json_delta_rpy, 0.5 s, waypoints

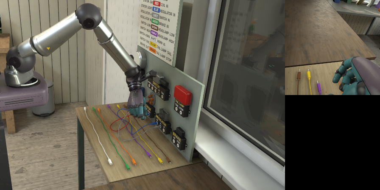R 526 -282 153, 29 -29 -91, -66 -75 4, 12, tips 17 28 106, 18 66 108, 6 44 74, -10 40 66, -21 39 60. Base. Camera -85 -1220 742, 49 78 -39, 86 -50 7

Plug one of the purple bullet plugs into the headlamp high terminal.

{"arm": {"position": {"x": -40.6, "y": -49.5, "z": -115.9}, "rotation": {"roll": -2.1, "pitch": -0.8, "yaw": -23.6}, "thumb": {"thumb_x": -0.1, "thumb_y": -0.2, "thumb_z": 0.0}, "index": {"index_x": -0.9, "index_y": 0.3, "index_z": -0.1}, "middle": {"middle_x": -0.1, "middle_y": 0.0, "middle_z": 0.1}, "ring": {"ring_x": -0.1, "ring_y": -0.1, "ring_z": -0.1}, "little": {"little_x": -0.6, "little_y": 0.1, "little_z": -0.6}}, "base": {"forward": 0.1, "left": 0.0, "turn_left": 0.0}}
